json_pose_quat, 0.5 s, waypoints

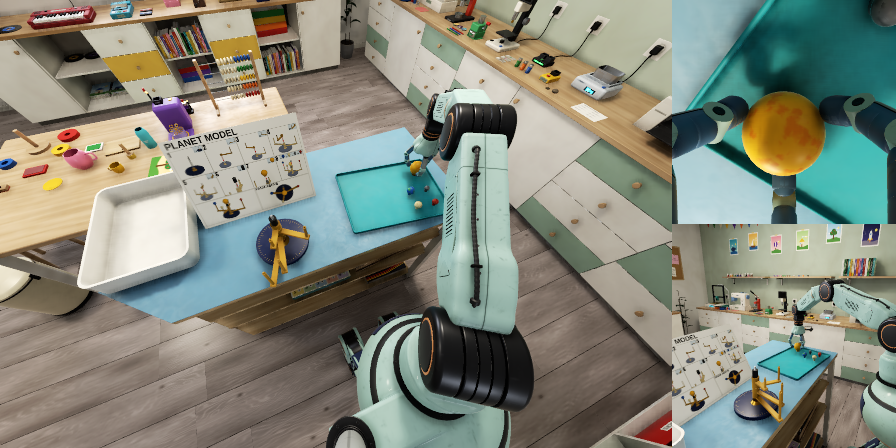R 542 -366 44, 0 -1 -100, -7 100 -1, 53, tips 0 -35 146, 30 17 147, -30 17 146. Base. Camera 36 185 705, 48 -19 -86, -36 -93 0
{"arm": {"position": [0.542, -0.366, 0.044], "rotation": [0.001, 0.037, -0.999, 0.004], "gripper": 0.053, "thumb": [0.000, -0.035, 0.146], "index": [0.030, 0.017, 0.147], "middle": [-0.030, 0.017, 0.146]}, "base": [0.000, 0.000, 0.000]}

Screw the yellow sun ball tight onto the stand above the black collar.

{"arm": {"position": [0.542, -0.366, 0.055], "gripper": 0.036, "thumb": [0.000, -0.023, 0.143], "index": [0.015, 0.009, 0.141], "middle": [-0.017, 0.009, 0.141]}}
